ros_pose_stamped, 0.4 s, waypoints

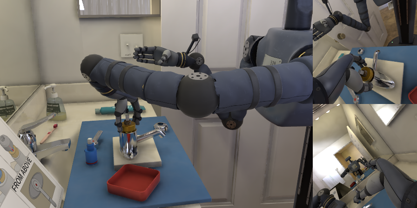R 494 -227 290, 62 78 -5, 75 -58 30, 96, tips 15 -12 123, 21 106 124, 4 106 125, -13 107 122, -28 104 102. L 561 32 117, -1 -1 -100, 60 80 -1, 57, tips 15 -11 124, 23 -83 125, 6 -83 126, -10 -40 66, -21 -39 59. Base. Camera 493 870 453, -2 -95 -31, -100 3 -1
right_pose: {position: {x: 0.4939, y: -0.2274, z: 0.2896}, orientation: {x: -0.598, y: -0.412, z: -0.659, w: 0.199}}
right_gripper: {position: 0.0960}
right_thumb: {thumb_x: 0.0150, thumb_y: -0.0120, thumb_z: 0.1231}
right_index: {index_x: 0.0211, index_y: 0.1057, index_z: 0.1242}
right_middle: {middle_x: 0.0040, middle_y: 0.1063, middle_z: 0.1253}
right_ring: {ring_x: -0.0125, ring_y: 0.1067, ring_z: 0.1216}
right_little: {little_x: -0.0281, little_y: 0.1044, little_z: 0.1022}
left_pose: {position: {x: 0.5607, y: 0.0316, z: 0.1173}, orientation: {x: -0.319, y: -0.948, z: 0.004, w: 0.004}}
left_gripper: {position: 0.0570}
left_thumb: {thumb_x: 0.0150, thumb_y: -0.0109, thumb_z: 0.1241}
left_index: {index_x: 0.0232, index_y: -0.0829, index_z: 0.1251}
left_middle: {middle_x: 0.0062, middle_y: -0.0828, middle_z: 0.1257}
left_ring: {ring_x: -0.0101, ring_y: -0.0401, ring_z: 0.0659}
left_little: {little_x: -0.0214, little_y: -0.0390, little_z: 0.0593}
base: {forward: 0.0000, left: 0.0000, turn_left: 0.000}

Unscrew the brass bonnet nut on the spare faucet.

right_pose: {position: {x: 0.4938, y: -0.2270, z: 0.2897}, orientation: {x: -0.598, y: -0.412, z: -0.659, w: 0.199}}
left_pose: {position: {x: 0.5608, y: 0.0320, z: 0.1170}, orientation: {x: -0.317, y: -0.948, z: 0.001, w: 0.004}}
left_gripper: {position: 0.0463}
left_thumb: {thumb_x: 0.0150, thumb_y: -0.0159, thumb_z: 0.1241}
left_index: {index_x: 0.0242, index_y: -0.0779, index_z: 0.1251}
left_middle: {middle_x: 0.0062, middle_y: -0.0768, middle_z: 0.1247}
left_ring: {ring_x: -0.0101, ring_y: -0.0401, ring_z: 0.0658}
left_little: {little_x: -0.0212, little_y: -0.0390, little_z: 0.0593}
base: {forward: 0.0001, left: 0.0000, turn_left: 0.000}
